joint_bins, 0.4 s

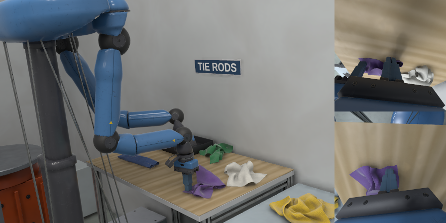R joints 13 -18 106 -1 -87 -25, 316 -271 879, 0 -1 -100, -21 98 -1, 0. L joints -42 17 73 15 -77 -49, 421 -172 928, 0 -34 -94, 100 0 0, 3. Torso joints 845. Base. Camera -632 -1452 1544, 58 78 -22, 79 -61 -9

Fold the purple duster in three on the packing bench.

130 128 137 131 118 120 1 128 129 127 128 128 128 16 128 128 128 128
